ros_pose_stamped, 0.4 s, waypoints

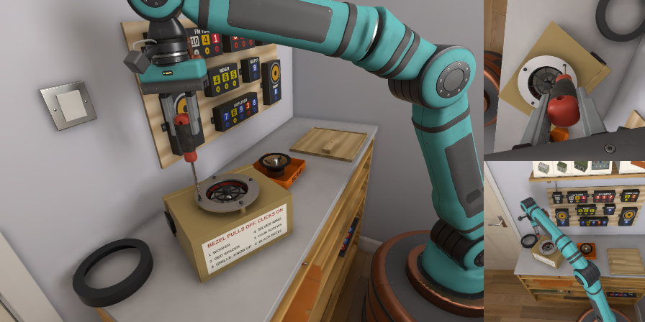R 697 453 1140, 0 1 -100, 95 33 0, 30. Camera 377 824 1301, 43 -78 -46, -90 -43 -10
pose: {position: {x: 0.6975, y: 0.4528, z: 1.1397}, orientation: {x: -0.581, y: -0.814, z: -0.004, w: 0.002}}
gripper: {position: 0.0302}

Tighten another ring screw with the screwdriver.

pose: {position: {x: 0.6994, y: 0.4535, z: 1.1370}, orientation: {x: -0.841, y: -0.541, z: 0.001, w: 0.002}}
gripper: {position: 0.0211}
